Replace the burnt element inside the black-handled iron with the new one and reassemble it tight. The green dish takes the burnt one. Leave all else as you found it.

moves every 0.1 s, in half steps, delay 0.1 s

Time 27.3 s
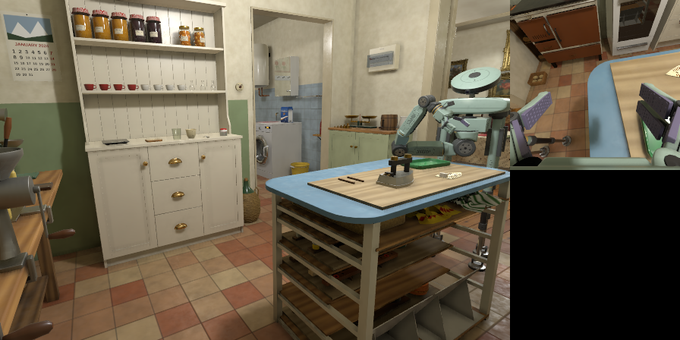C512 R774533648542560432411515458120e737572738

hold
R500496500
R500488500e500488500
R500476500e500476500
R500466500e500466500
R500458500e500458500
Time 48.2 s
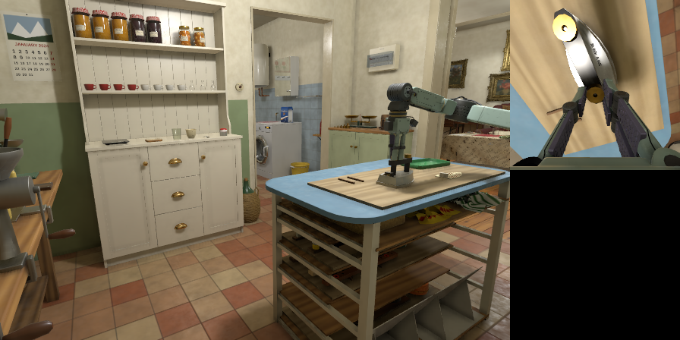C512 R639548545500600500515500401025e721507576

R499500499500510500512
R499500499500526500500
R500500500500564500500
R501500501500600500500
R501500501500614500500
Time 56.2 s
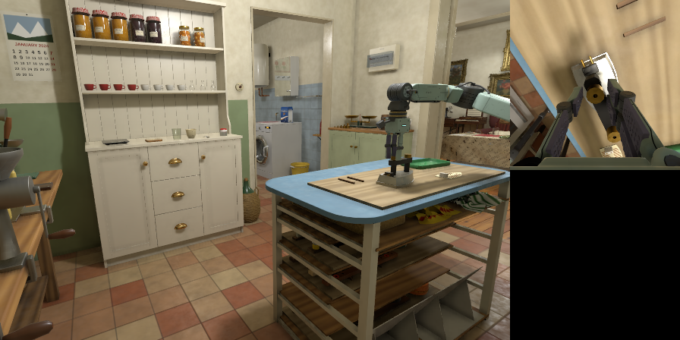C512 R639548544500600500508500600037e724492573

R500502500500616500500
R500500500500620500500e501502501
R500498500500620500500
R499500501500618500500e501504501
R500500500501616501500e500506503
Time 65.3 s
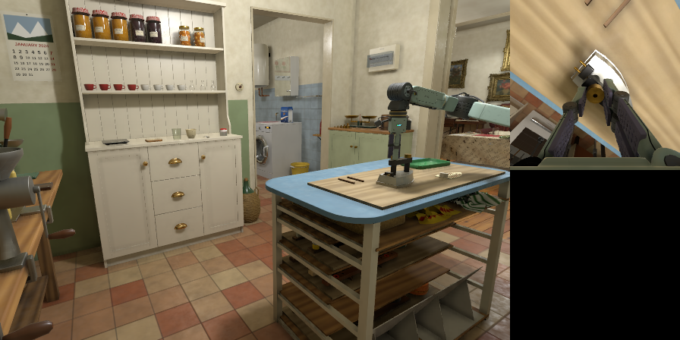C512 R638548545500600500505500600025e721503576

R500500500500382500500
R500500500500380500500
R500500500500384500500e501492499
R500500500500382500500
R499500501500382500500
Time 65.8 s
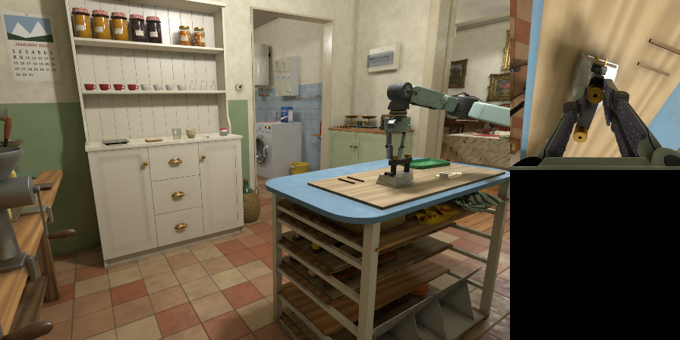C512 R639548545500600500412500548025e722503576

R499500501500382500500e497506500
R500500500500384500500e504484498
R500500500500382500500
R499500499500380500500
R499502499500380500500e499500499
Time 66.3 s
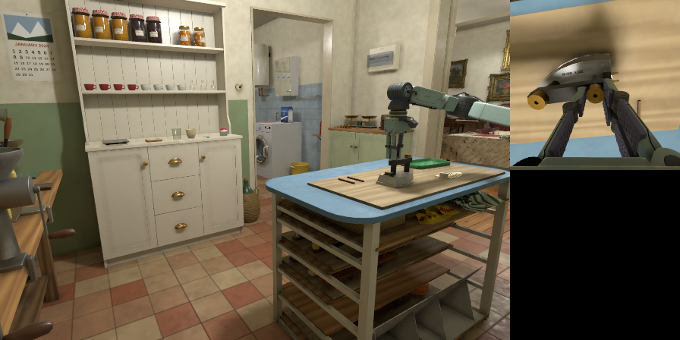C512 R639548545500600500412500452025e722503576

R499502499500380500500e503486497
R499502499500382500500
R499502499500388500500
R499500499500416500500
R499500499500452500500
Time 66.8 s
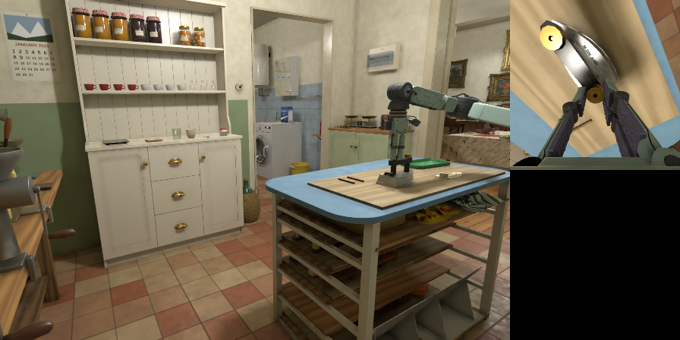C512 R639548545500600500505500400025e721504576

R499500499500480500500
R499500499500494500500
hold
hold
R499500499500510500512
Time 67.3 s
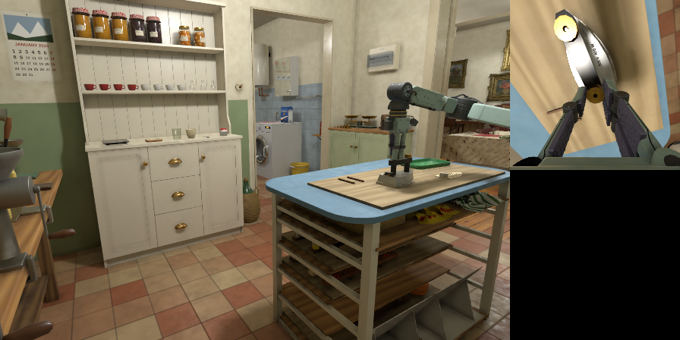C512 R639548545500600500515500401025e721505576

R499500499500526500500
R500500500500564500500
R501498501500600500500
R500498500500616500500
R500500500500620500500
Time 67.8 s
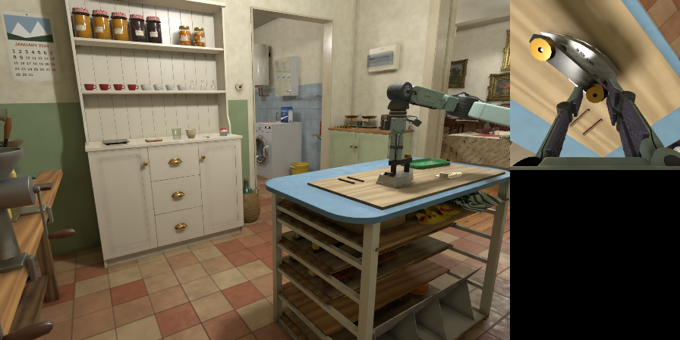C512 R638548545500600500449500414037e722502575

R500500500500618500500
R501500499500618500500
R500500500500618500500
R500500500500618500500
R500500500501620501500
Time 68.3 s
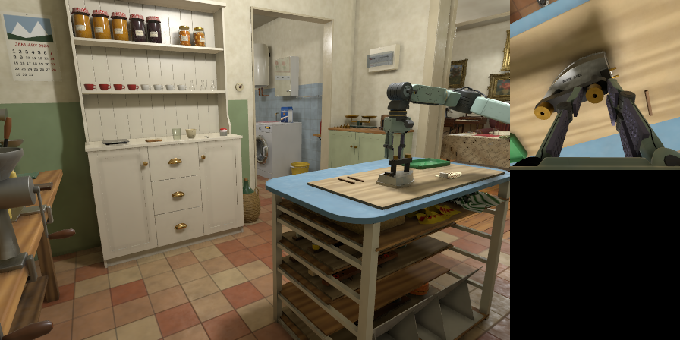C512 R638548545500600500400500507037e723495574

R500500500501620501500
R500500500499620501500e506492500
R500500500499618501500
R500500500500620500500e500498500
R500498500500620500500e499506501
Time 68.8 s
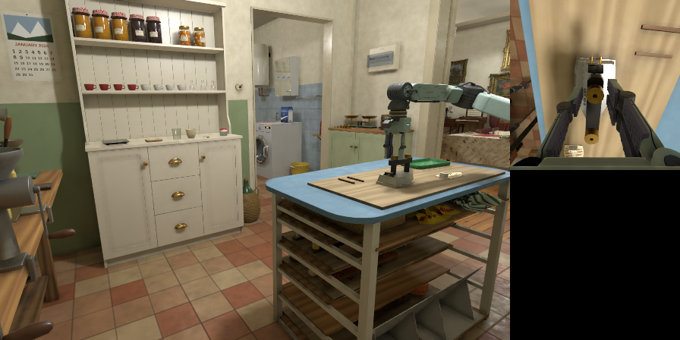C512 R638548545500600500464500593037e724492573

R500500500500618500500
R501502501500616500500e501502501
R500500500500620500500e500504503
R500500500500618500500e500498500
R500500500500618500500e500502500
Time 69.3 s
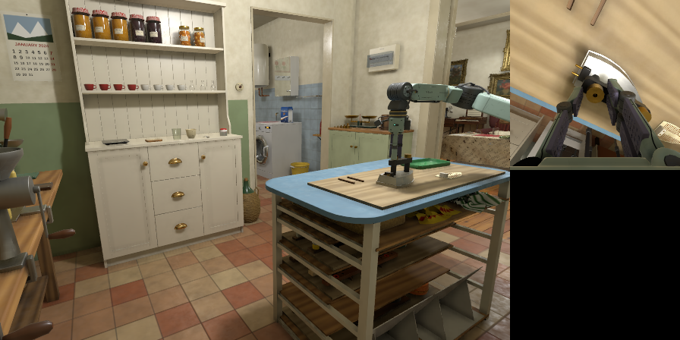C512 R639548545500600500569500573037e724492573

R500500500501616501500
R499500501501616501500e499506501
R500498500500618500500
R500502500499620501500e503490497
R500500500500610500500
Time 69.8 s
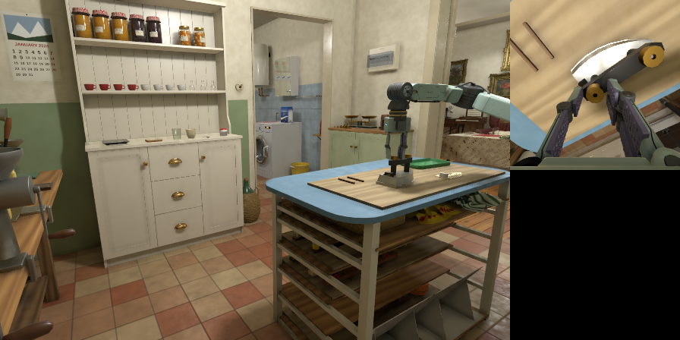C512 R638548545500600500596500470037e724491573

R500498500500582500500
R500500500500548500500
R500500500500520500500
R500500500
hold
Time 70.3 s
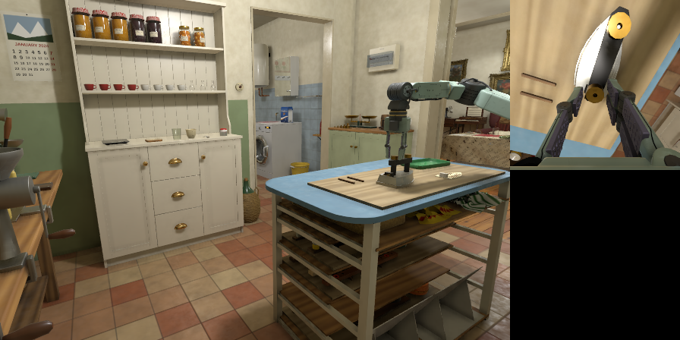C512 R638548545500600500575500434037e725488571

R500500500500500500500
R500500500500498500480
R500500500500490500500
R500500500500476500500
R500500500500438500500
R500500500500400500500
